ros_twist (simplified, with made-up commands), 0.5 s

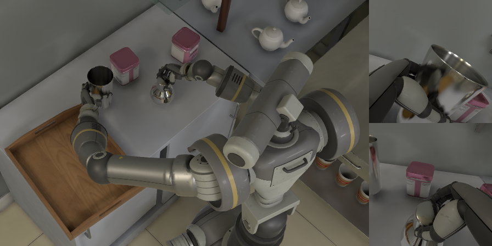R 662 42 122, 3 50 -87, 100 -4 1, 42, tips 14 11 105, 18 65 106, 3 67 105, -11 62 102, -24 61 92. L 734 260 121, 40 -85 -35, -91 -42 0, 76, tips 12 4 105, 17 -87 105, 3 -83 105, -11 -82 102, -23 -79 90. Camera -336 620 1715, 43 -30 -85, -47 -88 8

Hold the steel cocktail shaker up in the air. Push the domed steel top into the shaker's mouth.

right_twist: {linear: {x: 0.000, y: 0.001, z: 0.018}, angular: {x: 0.00, y: 0.00, z: 0.00}}
right_gripper: {position: 0.027}
right_thumb: {thumb_x: 0.003, thumb_y: 0.023, thumb_z: -0.018}
right_index: {index_x: -0.001, index_y: -0.012, index_z: -0.005}
right_middle: {middle_x: 0.000, middle_y: -0.006, middle_z: -0.002}
right_ring: {ring_x: 0.000, ring_y: 0.000, ring_z: 0.000}
right_little: {little_x: 0.000, little_y: 0.000, little_z: 0.000}
left_twist: {linear: {x: 0.000, y: 0.001, z: 0.019}, angular: {x: 0.00, y: 0.00, z: 0.00}}
left_gripper: {position: 0.061}
left_thumb: {thumb_x: 0.000, thumb_y: 0.000, thumb_z: 0.000}
left_index: {index_x: 0.000, index_y: 0.000, index_z: 0.000}
left_middle: {middle_x: 0.001, middle_y: -0.003, middle_z: 0.000}
left_ring: {ring_x: 0.000, ring_y: 0.000, ring_z: 0.000}
left_little: {little_x: 0.000, little_y: 0.000, little_z: 0.000}
